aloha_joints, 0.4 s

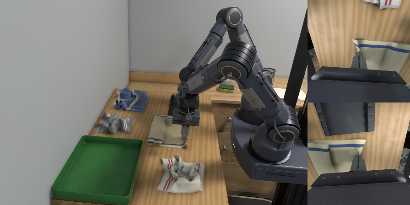R joints -30 37 -8 111 -21 42 -49, 397 -64 27, 0 0 -100, -100 1 0, 2. L joints 0 38 26 113 -46 51 -33, 397 87 27, 0 0 -100, 100 -1 0, 2. Torso joints 485. Base. Camera 418 1105 706, 10 -88 -46, -99 -13 2
[-0.005, 0.659, 0.448, 1.974, -0.801, 0.889, -0.575, 0.02, -0.525, 0.651, -0.139, 1.943, -0.359, 0.729, -0.862, 0.02, 0.485, 0.000, 0.000, 0.000]

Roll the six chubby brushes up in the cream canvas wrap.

[-0.003, 0.651, 0.456, 1.960, -0.787, 0.907, -0.590, 0.00, -0.524, 0.641, -0.134, 1.929, -0.355, 0.752, -0.868, 0.00, 0.485, 0.000, 0.000, 0.000]
